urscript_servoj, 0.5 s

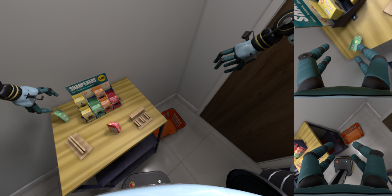R joints 105 78 -86 88 -77 82 -66, 531 -417 290, 39 25 -88, -14 -93 -33, 44, tips 19 -30 131, 19 30 132, -19 30 131, -19 -30 131. L joints 9 75 2 101 79 -78 -4, 498 450 163, 40 -10 -91, -88 22 -42, 65, tips 19 41 131, 19 -40 131, -19 -40 131, -19 40 131. Torso joints 729. Base. Camera 129 -8 574, 64 -7 -77, -10 -99 0
servoj([1.8279, 1.3547, -1.5077, 1.5307, -1.3504, 1.4322, -1.1584]) # right
rq_move(154) # right
set_thumb([0.019, -0.030, 0.131]) # right
set_index([0.019, 0.030, 0.132]) # right
set_middle([-0.019, 0.030, 0.131]) # right
set_ring([-0.019, -0.030, 0.131]) # right
servoj([0.1532, 1.3081, 0.0266, 1.7680, 1.3713, -1.3670, -0.0612]) # left
rq_move(107) # left
set_thumb([0.019, 0.041, 0.131]) # left
set_index([0.019, -0.040, 0.131]) # left
set_middle([-0.019, -0.040, 0.131]) # left
set_ring([-0.019, 0.040, 0.131]) # left
set_torso([0.729])
set_base([0.000, 0.000, 0.0000])

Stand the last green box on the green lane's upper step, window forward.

servoj([1.8283, 1.3555, -1.5076, 1.5322, -1.3511, 1.4327, -1.1577]) # right
rq_move(152) # right
set_thumb([0.019, -0.031, 0.131]) # right
set_index([0.019, 0.031, 0.132]) # right
set_ring([-0.019, -0.031, 0.131]) # right
servoj([0.2387, 1.2679, -0.0733, 1.6193, 1.4405, -1.4172, -0.4486]) # left
rq_move(106) # left
set_index([0.019, -0.041, 0.131]) # left
set_ring([-0.019, 0.041, 0.131]) # left
